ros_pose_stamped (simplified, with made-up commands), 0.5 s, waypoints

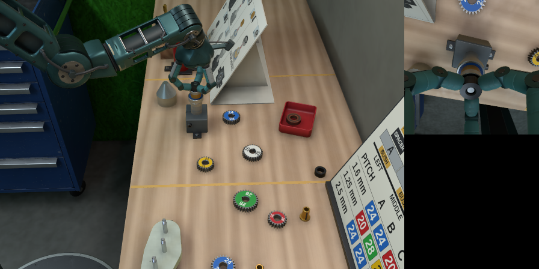R 583 32 132, -2 0 -100, -69 -73 1, 20, tips 0 -19 136, 15 9 136, -16 9 136. Base. Camera 182 -833 858, 32 66 -68, 89 -46 -3
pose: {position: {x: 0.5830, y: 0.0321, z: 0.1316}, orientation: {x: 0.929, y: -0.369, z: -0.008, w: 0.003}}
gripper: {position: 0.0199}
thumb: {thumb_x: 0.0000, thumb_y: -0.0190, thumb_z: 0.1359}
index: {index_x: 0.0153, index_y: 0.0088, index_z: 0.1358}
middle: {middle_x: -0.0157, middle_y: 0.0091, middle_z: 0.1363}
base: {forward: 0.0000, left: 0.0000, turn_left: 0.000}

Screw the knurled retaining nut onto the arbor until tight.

pose: {position: {x: 0.5830, y: 0.0330, z: 0.1334}, orientation: {x: 0.787, y: -0.617, z: -0.001, w: 0.000}}
gripper: {position: 0.0059}
thumb: {thumb_x: 0.0000, thumb_y: -0.0116, thumb_z: 0.1312}
index: {index_x: 0.0053, index_y: 0.0018, index_z: 0.1279}
middle: {middle_x: -0.0048, middle_y: 0.0011, middle_z: 0.1274}
base: {forward: 0.0001, left: 0.0000, turn_left: 0.000}
